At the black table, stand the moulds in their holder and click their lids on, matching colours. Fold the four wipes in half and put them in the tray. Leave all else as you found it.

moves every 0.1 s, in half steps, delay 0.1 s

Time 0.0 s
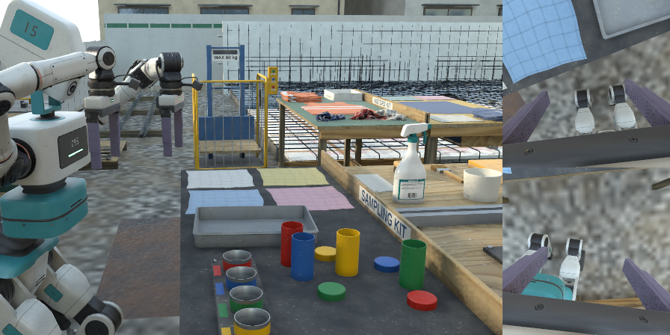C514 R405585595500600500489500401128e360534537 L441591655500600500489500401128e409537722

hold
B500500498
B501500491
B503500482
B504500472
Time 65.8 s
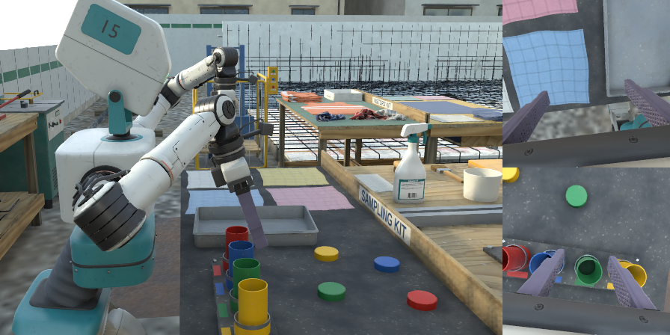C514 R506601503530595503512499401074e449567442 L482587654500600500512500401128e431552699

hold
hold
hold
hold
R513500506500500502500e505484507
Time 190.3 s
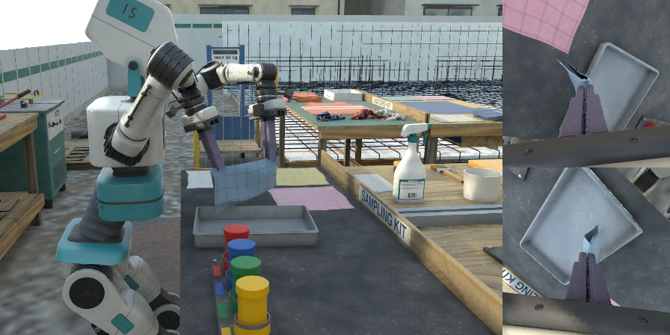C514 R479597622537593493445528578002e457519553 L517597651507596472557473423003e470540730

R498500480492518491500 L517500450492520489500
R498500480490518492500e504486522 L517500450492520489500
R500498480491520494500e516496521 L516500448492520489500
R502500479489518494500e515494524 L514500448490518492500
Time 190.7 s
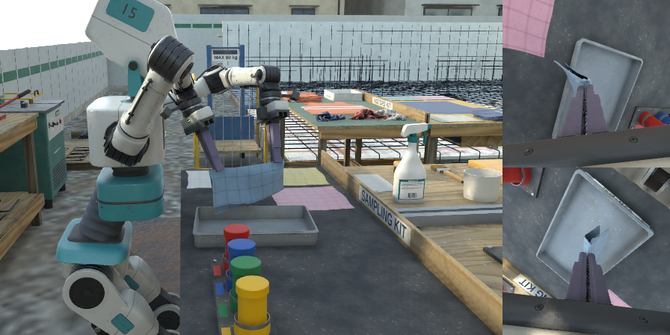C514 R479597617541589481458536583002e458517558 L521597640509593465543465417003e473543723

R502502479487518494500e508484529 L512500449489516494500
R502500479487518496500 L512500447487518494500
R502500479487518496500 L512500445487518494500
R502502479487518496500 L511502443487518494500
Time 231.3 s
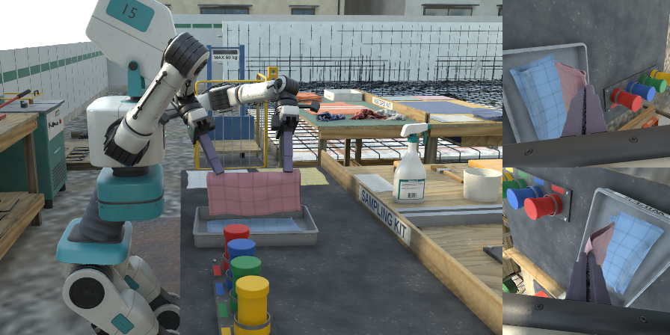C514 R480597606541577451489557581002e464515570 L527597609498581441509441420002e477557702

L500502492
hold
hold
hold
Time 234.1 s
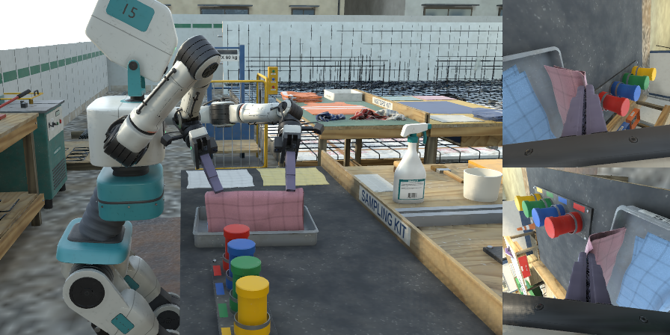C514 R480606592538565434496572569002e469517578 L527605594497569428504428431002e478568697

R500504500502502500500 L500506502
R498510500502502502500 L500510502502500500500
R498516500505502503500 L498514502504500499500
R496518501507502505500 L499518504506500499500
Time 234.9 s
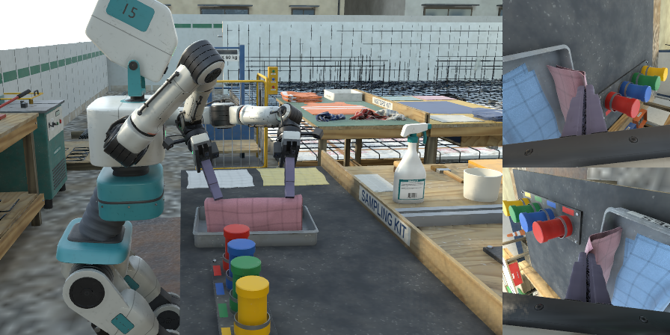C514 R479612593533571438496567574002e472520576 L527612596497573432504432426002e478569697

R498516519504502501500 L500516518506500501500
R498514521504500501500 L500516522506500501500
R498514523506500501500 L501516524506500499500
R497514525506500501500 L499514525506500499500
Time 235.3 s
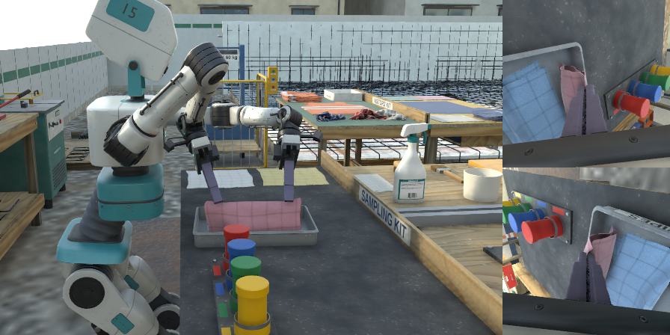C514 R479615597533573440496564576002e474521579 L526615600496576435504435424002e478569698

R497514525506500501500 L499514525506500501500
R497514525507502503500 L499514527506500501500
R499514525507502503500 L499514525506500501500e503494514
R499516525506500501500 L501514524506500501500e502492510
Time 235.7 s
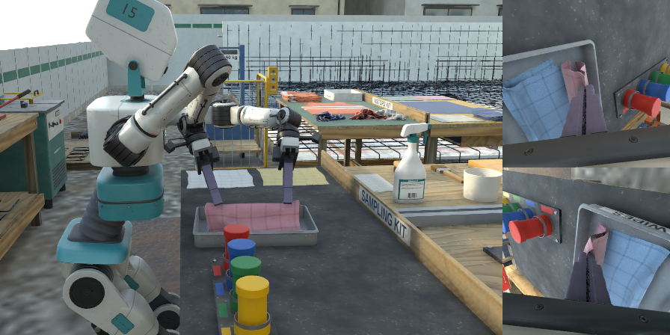C514 R479618603531577444496560580002e476522583 L526618606496579439505439421002e479569703

R498516523506500501500 L500514522506502501500
R498516521506500501500 L498516521506502501500
R498516521508500500500 L500518520506500501500
R498518521508500500500e508502511 L500518520508500500500
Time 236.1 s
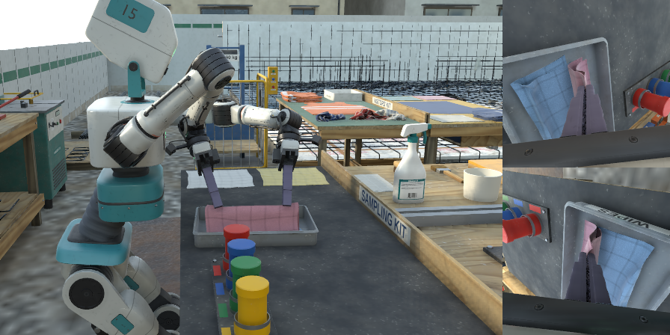C514 R478621607531579447496557582002e477524585 L526621610495582442504443418002e479569705

R498518521508500500500e506502511 L500518520509500502500
R498518521509500502500e507506507 L500518520509500502500
R498518519509500502500 L500520520508500500500
R498518519508502500500 L500518520508500500500
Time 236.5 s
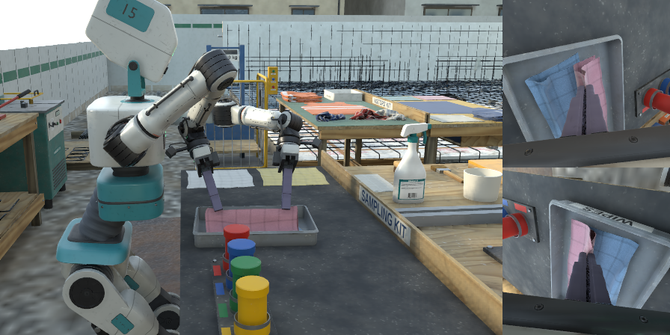C514 R478625612531582452495552585002e479525588 L526625615493585447505448415002e479569705

R498518519508502500500 L500520520508500500500
R500518518508500500500 L500520520508500500500
R500520518510500500500 L500518520510502500500
R498520519511500502500 L500518518511502502500
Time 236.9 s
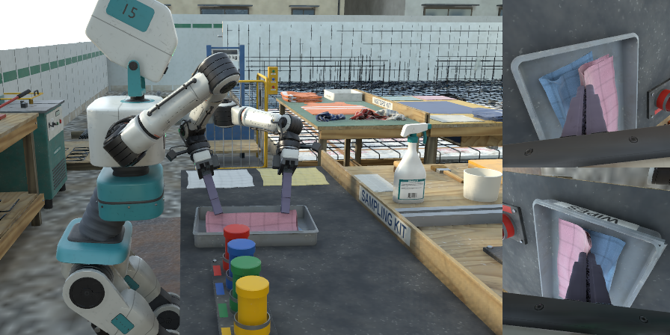C514 R478630617531585458496546589002e481527590 L525630620492588454505454411002e479569706

R497518517511500502500 L499518516511500502500
R499516515508500500500 L499518515509500502500
R498514513508500500500 L500512512508500500500
R498510511506500501500 L502510510506500501500
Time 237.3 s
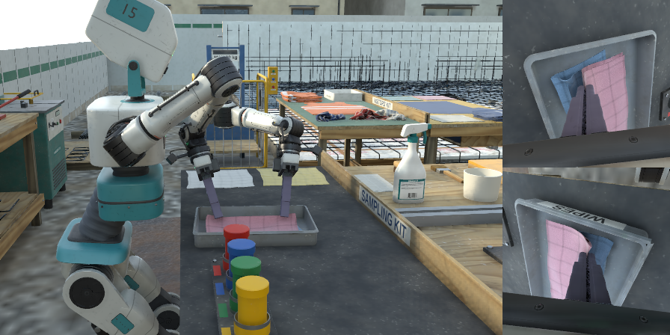C514 R478633620530588464495540592002e483529589 L525634623491591460505460409002e479570704

R499508506504500501500 L501508506504500499500
R499506504 L501506504504500499500
R498502502502500500500 L501502504
hold
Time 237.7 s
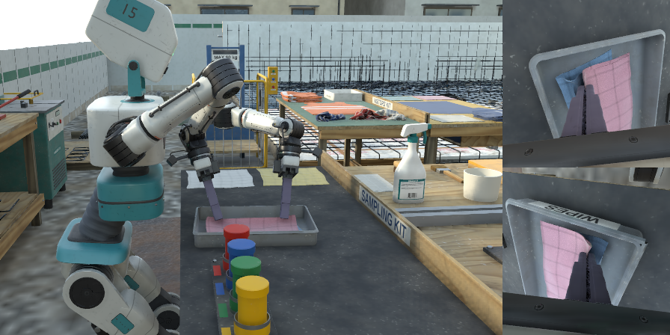C514 R478635621530589465495538592002e483530589 L525635624490592462505462408002e479570704

hold
R500500500 L502500500
R500500500500500502516 L502500500500500500516
hold
hold
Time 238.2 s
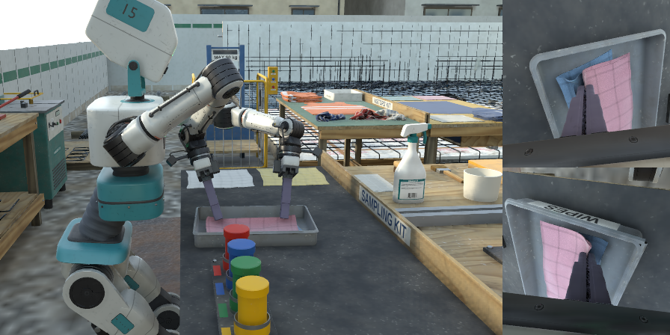C514 R478635621530589466495537593002e483530589 L525635624490592462505462407002e479570703

hold
hold
hold
hold
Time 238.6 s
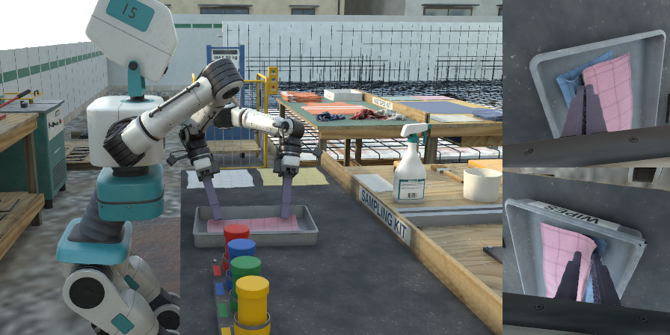C514 R477635621530589466495537593018e483530589 L525635624491592462505462407002e479570703

hold
hold
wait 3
R501492504 L499492504
R500484510 L497484507
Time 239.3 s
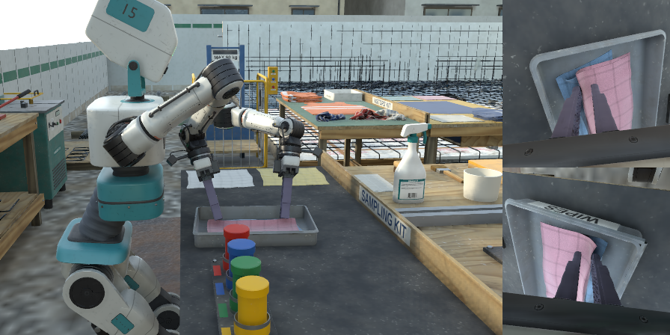C514 R477634621530589466495537593018e483530589 L525635624491592462505463407018e479569704

R501476514 L498474511500500502500
R501470514 L498470513
R499466515502500500500 L499466515502502502500
R497466515506500501500 L496466513506502501500
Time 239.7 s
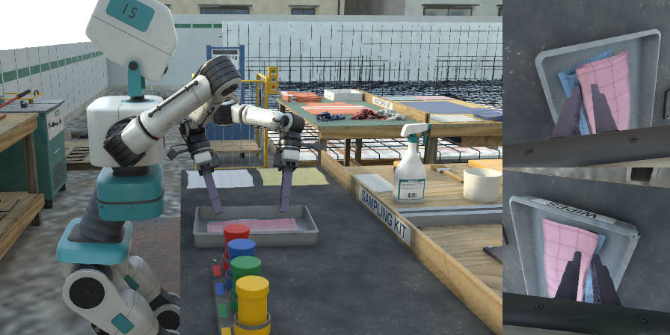C514 R477629624530589466495537593018e481527588 L525629627490592463505463407018e479566705

R498466513508500500500 L498466513508500500500
R498466513508500500500 L498466513508500500500
R499466515509502502500 L499466515508500500500
R499466515509502502500 L498464513510500500500
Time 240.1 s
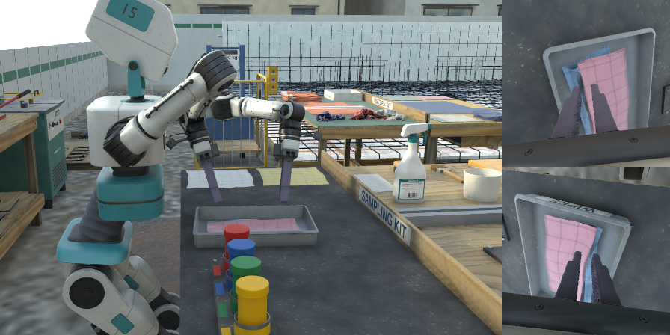C514 R477621627529591472495531595018e478525582 L524621630489594468505468405018e478561704

R498466513509500502500 L498464511511500502500
R498466511508500500500 L498466513509500502500
R500466508508500500500 L498468513508500500500
R500468508508500500500e483490477 L498468511508500500500
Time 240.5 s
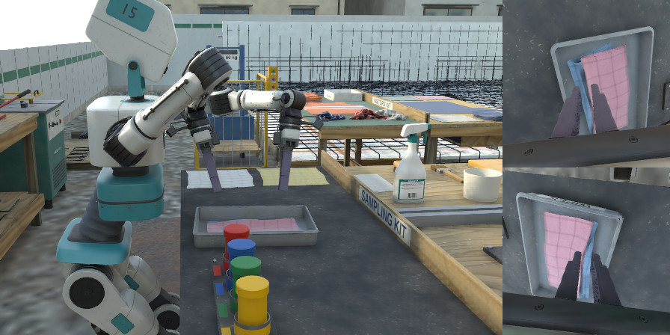C514 R477614630528593478495525597018e475523576 L524614632488596474505475403018e477556700

R499476506506500501500e486492482 L499476504506500501500
R499484504 L498484502504500499500
L501492504
hold
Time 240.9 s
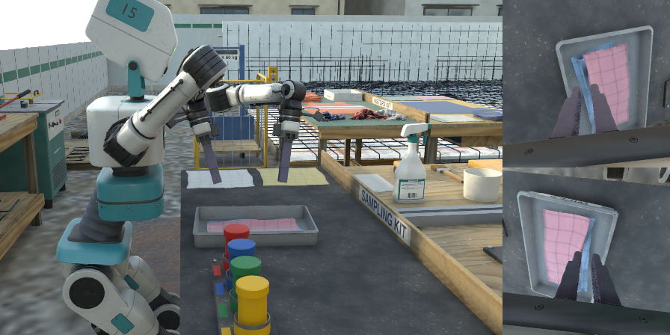C514 R476609631528594481494521598018e473522574 L524609633489597478505479402018e476554697

hold
hold
R499498504502498502500 L498500509502496502500
R498498509502494502503 L496498521502492502503
R498496513504490499500 L494496532502490500500
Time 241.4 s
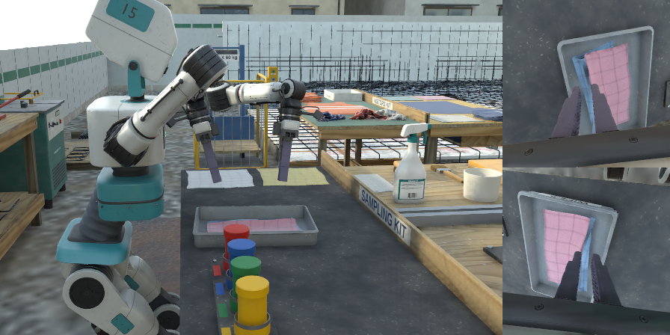C514 R476609631527595482493520598018e473522573 L524609635489597479507480402018e476554700

R497496515504488499504 L493496536504490499504
R495496515504486501500 L492496542504486501500
R495496517504484501507 L489496547505484503504
R496496523504482501500 L488496555505482503500
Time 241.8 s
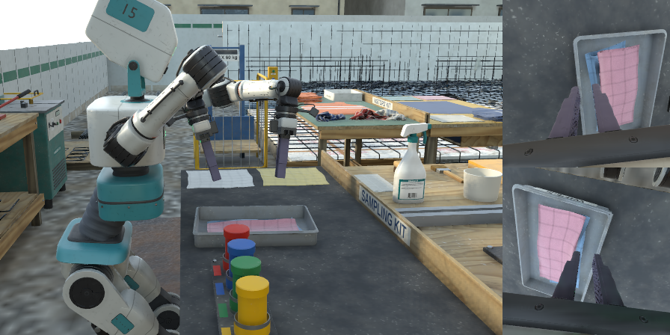C514 R475608635529595488484517597025e473522573 L522608643491598481517482403025e476551711

R495496527506480501500 L487496558505480503503
R496496529506480501500 L486496562507478503500e488480562
R496496529506478501505 L482496565507478503500
R496496531508478500500 L481496567507478503500
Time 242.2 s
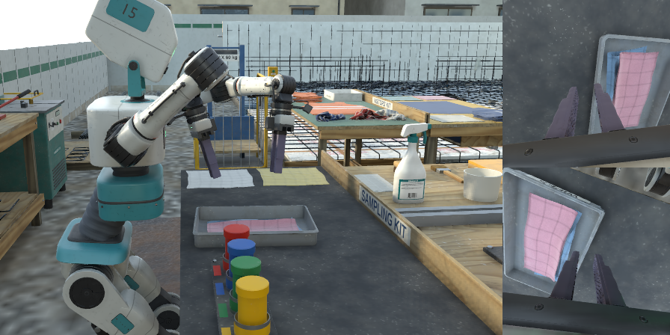C514 R474607640529595496469514594030e475524573 L519607656492598483532487406028e474547725

R496498531508478500503 L483496567507478503505
R496498533506478501500 L483498567507478503500
R497498535506478501500 L482498565507478503500
R497498535506478501500 L480500565507478503500
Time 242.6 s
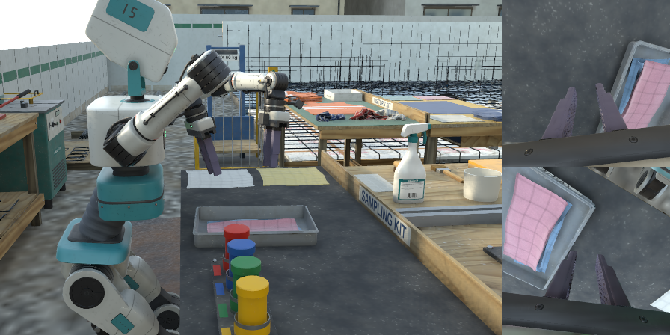C514 R474606648529596506454508588033e477526574 L515606671493599487548491412033e470545738

R496500533506478499500 L480500563505480503500
R497502535506478499500 L480500563502480502500e470490553
R499502537506478499500e506506509 L478500565504478501500
R499502537506478499500 L476502564504478501500
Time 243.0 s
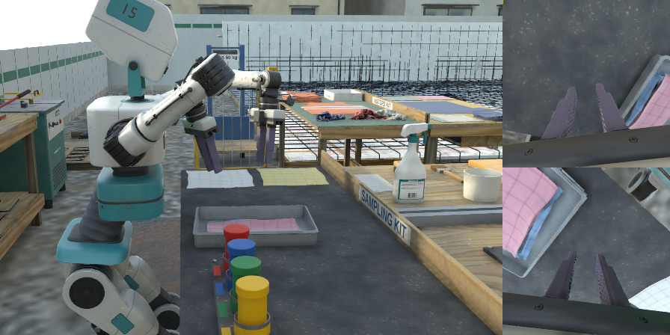C514 R473606654528595514441506581033e478527575 L511606683494599488559494420033e465544747

R501502538506478499500 L476504564504478501500
R504504540506478499500 L476504564502478502500
R504504540504478499500 L474502562502480502500
R502504540504478499500 L474504562504480501500
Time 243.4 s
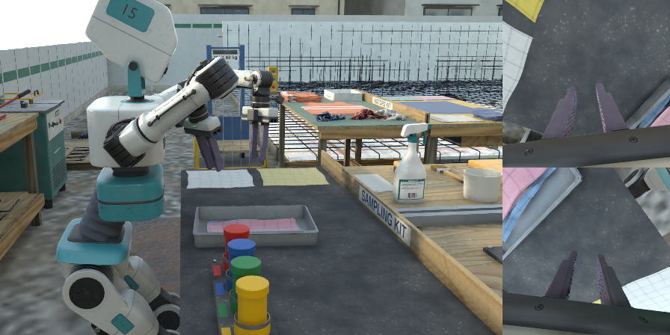C514 R473607664525594523427503568033e481530579 L505607698496599490574496432033e455544761

R502504540506478499500 L474506562504478501500
R504506542506478499500 L474506562502478502500e457502541
R505506544506478499500 L474504562502480502500
R505506546506478499500 L471504561504480501500
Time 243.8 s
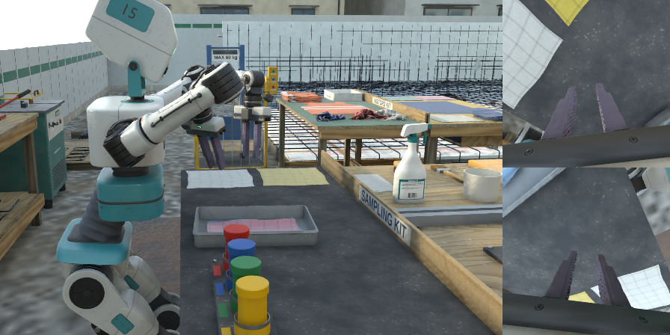C514 R474608673521593530417501555033e485534583 L499608712497600491584498445033e445545771

R503506544506476499500 L471506561504478501500
R503506546506476499500 L474506562505478503500
R501506547506478499500 L474506562502478502500
R501506547506480499500 L474506562502480502500
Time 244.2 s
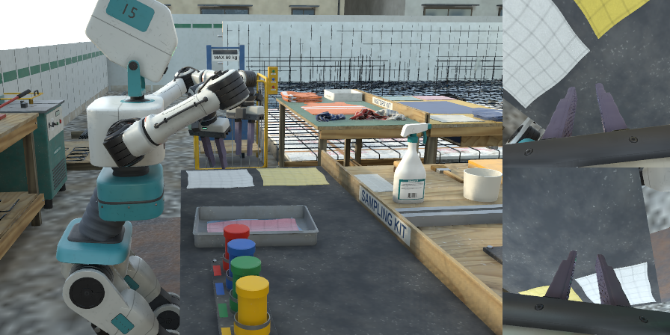C514 R474609683516592537408500540033e488538588 L493609725497600493591500459033e435549778

R501506549506482499500 L474506562504482501500e452510526
R500508551506484499500 L474508562504484501500
R500508551506484499500e507512533 L474508562504484499500
R502508551504484499500e505514536 L474508562502482500500
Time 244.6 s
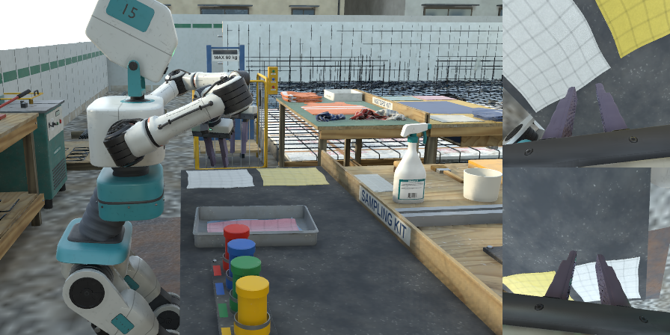C514 R474611694511590542404499527033e490542595 L487611739498600495596501472033e425552784

R502508553504484499500e507518533 L473508560502482500500
R501510555506484501500e507522533 L473510560504484501500
R499508557506484499500 L473510560504484501500
R501510557506482499500 L473510560502484500500
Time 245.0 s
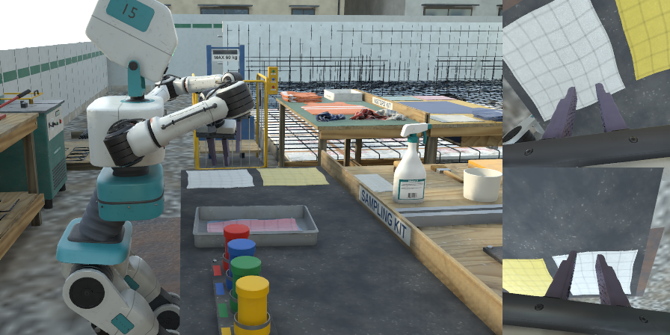C514 R475613705506589546401499515033e491546603 L481613752499600497599501485033e415558788

R499510559506482499500 L474510562502482500500
R499510557506484499500 L473510560504484501500
R501510555506486499500 L474510556504484501500
R501510549506488499500 L477510549504486499500
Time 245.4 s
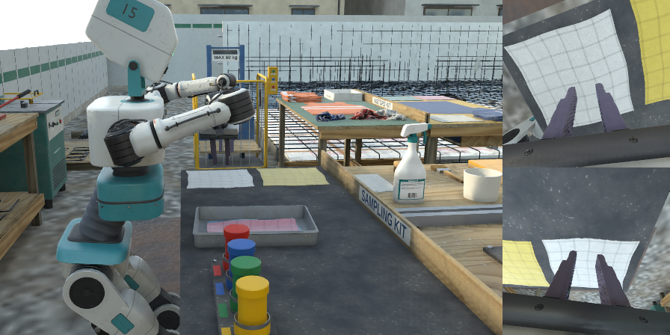C514 R474615718500587550400499502033e491552612 L475615766499600498600501497033e405565790

R499508545504488499500 L478510545502488500500
R500506541504488499500 L481510538502490500500
R501508536504490499500 L485508536502490500500
R500506531504492499500 L487506529502492502500
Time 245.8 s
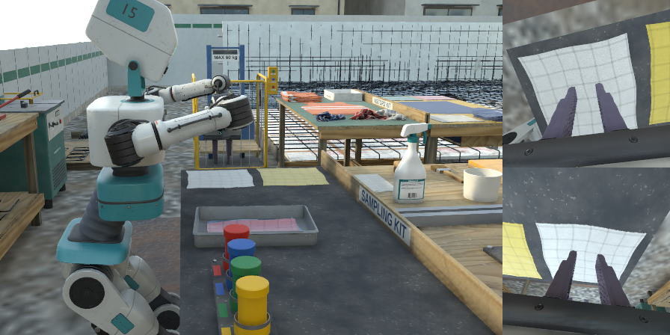C514 R475617728496585552400499493033e490557619 L471617775500600499600500506033e399570790

R498504523 L490504522502494502500
R500502512502498500500 L494502511
L497500505500498500500
L500500500
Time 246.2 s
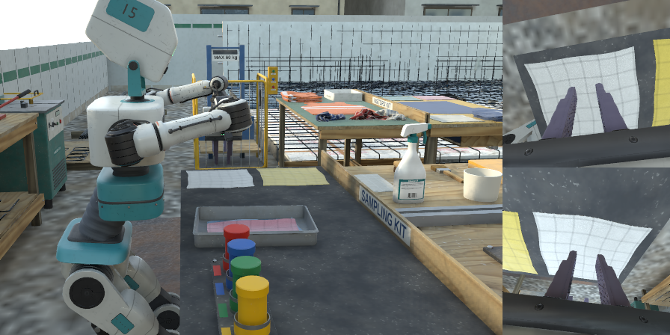C514 R474618732494585553401500489033e490558622 L469618779499600500599501510033e398571790

hold
hold
hold
R501502504500498500500 L499500504
R500502510 L496502509502498500500
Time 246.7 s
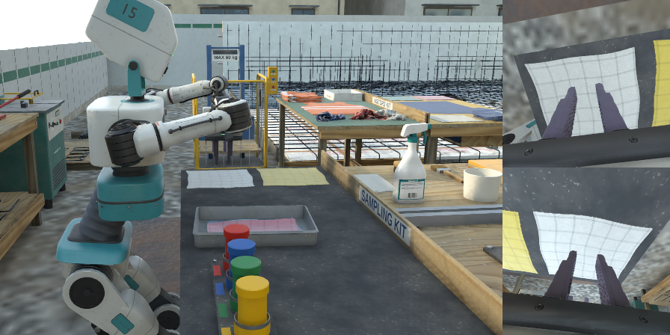C514 R475618732494584553401500489033e490559622 L469618779499600500599501511033e398571790

R500502508500498500500
hold
hold
R498510500 L500512500
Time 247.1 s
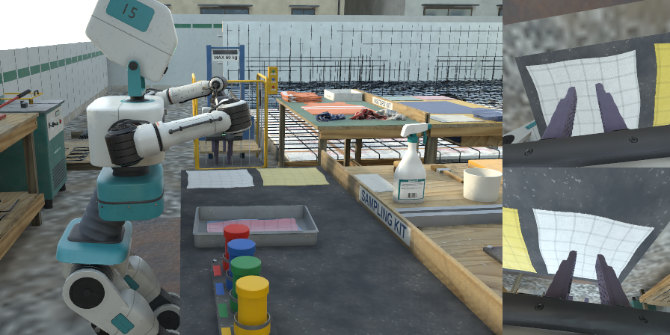C514 R475618733494584553401500488033e489559623 L469618780500600501599500512033e397571790

R496524503 L498526502
R495534503 L497536505498500500500
R495538503 L495540505
R497538505 L497542505
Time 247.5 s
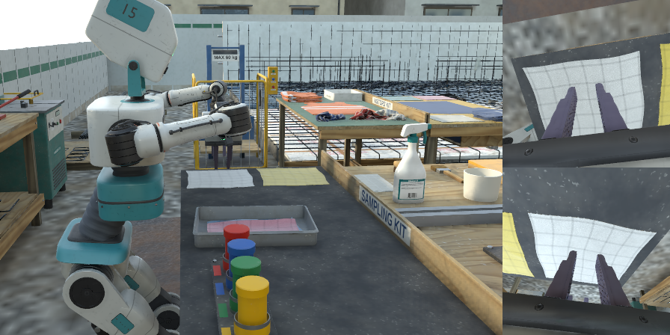C514 R474625734494584553401500488033e489562623 L468625781499600500599501512033e396573790

R497538505 L496542503500500498500
R496538503 L496542503
R496538503 L496540503
R496530503 L496534503
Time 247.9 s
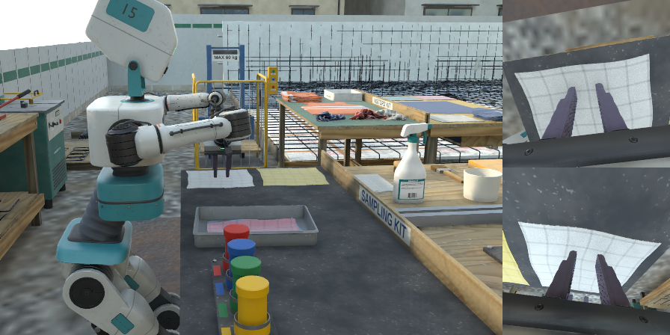C514 R473632734494585553401500488033e489565625 L467633781500600500599500512033e393575790

R498522502498500500500 L498524502
R498512500 L498512502
R498504500
L500500500
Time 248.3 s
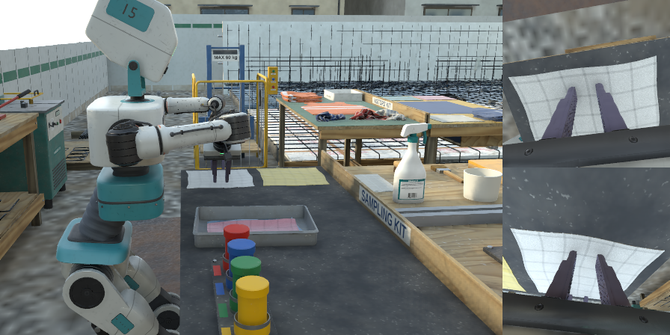C514 R472636735493585552401500488033e489568626 L467638782500600500599500512033e392575790

R500500500
hold
R500502500 L500502500
R500504500 L500506500
R500506500 L500506500
R500506500 L500506500500498500500
R500506500 L500506500
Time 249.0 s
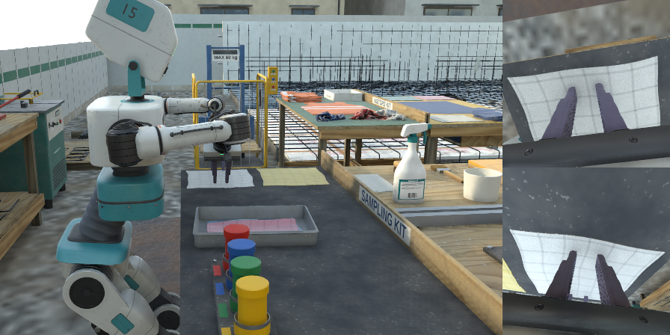C514 R473637735493585552401500488033e489568626 L467638782500600500599500512033e392575790

R500506500 L500506500
R500506500 L500506500
R502506500 L500506500
R502506500 L500506500
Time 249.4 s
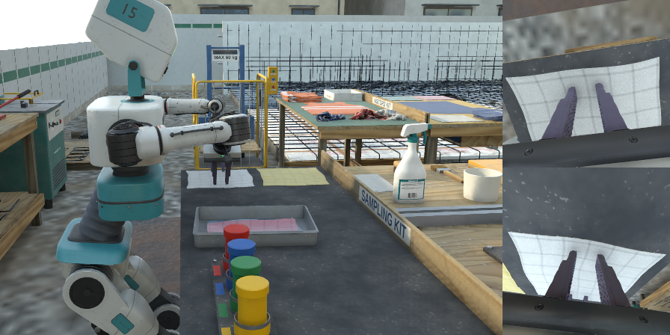C514 R472638735493585552401500488033e489569626 L467640782500600500599500513033e392576790

R500506500 L500506500
R500506502 L500506500
R500506502502500498500 L500506500
R500506500
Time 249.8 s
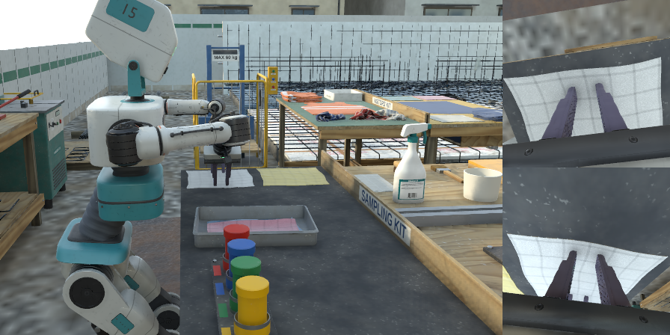C514 R473639735494585553401500488033e489569626 L467641782500600500599500513033e392575790

R500500502500500500500 L500500500
hold
R500502500
hold
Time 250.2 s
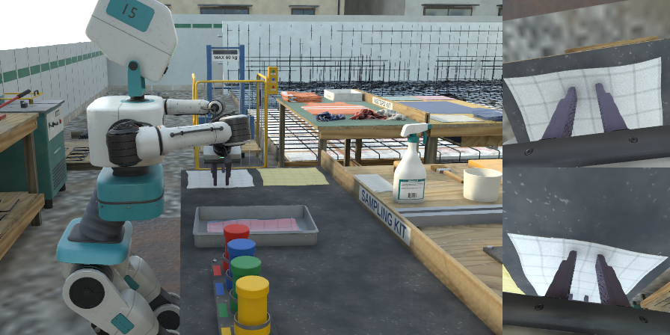C514 R473639735494585553401500488033e489569626 L467641782500600500599500513033e392576790

hold
hold
L500502500
R500504500
L500504502
R500506500
R500508502
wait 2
L500506502
